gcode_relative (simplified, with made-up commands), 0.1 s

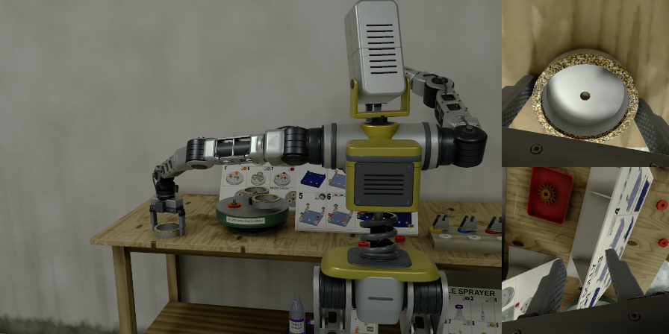R 530 -19 363, 1 0 -100, -90 -44 -1, 45. L 297 703 15, 0 0 -100, -30 -95 0, 110. Base. Camera -1278 110 594, 96 17 -21, 17 -98 -3

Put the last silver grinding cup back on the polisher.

T2 G91 G1 X0.0 Y0.0 Z0.0 A0.0 B0.0 C0.0 S70.0
